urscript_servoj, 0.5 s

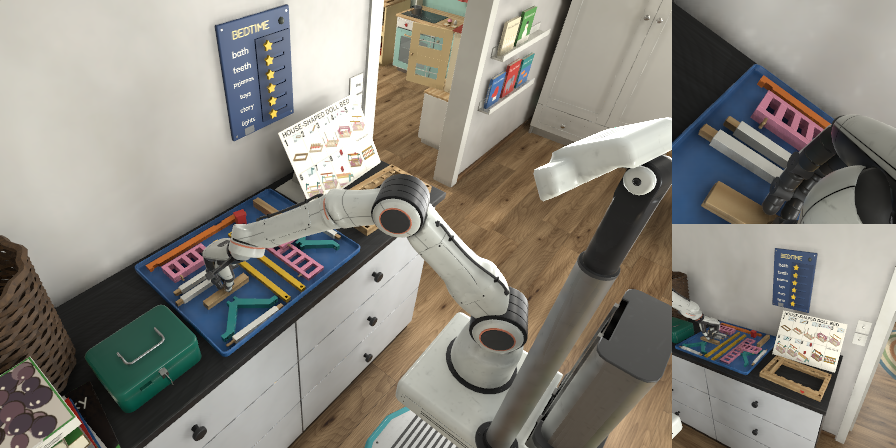R joints -23 38 87 -47 29 51, 755 250 44, 0 0 -100, 100 -7 0, 3, tips 20 54 177, 34 76 178, 9 81 178, -14 58 82, -30 58 74. Torso joints 571. Base. Camera -69 717 1086, 48 -57 -67, -75 -66 2
servoj([-0.4022, 0.6682, 1.5266, -0.8240, 0.5133, 0.8972])
rq_move(249)
set_thumb([0.020, 0.054, 0.177])
set_index([0.034, 0.076, 0.178])
set_middle([0.009, 0.081, 0.178])
set_ring([-0.014, 0.058, 0.082])
set_little([-0.030, 0.058, 0.074])
set_torso([0.571])
set_base([0.000, 0.000, 0.0000])

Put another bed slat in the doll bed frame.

servoj([-0.4024, 0.6146, 1.5058, -0.7544, 0.5802, 0.7815])
rq_move(255)
set_thumb([0.022, 0.065, 0.173])
set_index([0.033, 0.072, 0.176])
set_middle([0.008, 0.075, 0.176])
set_ring([-0.015, 0.060, 0.080])
set_little([-0.030, 0.059, 0.073])
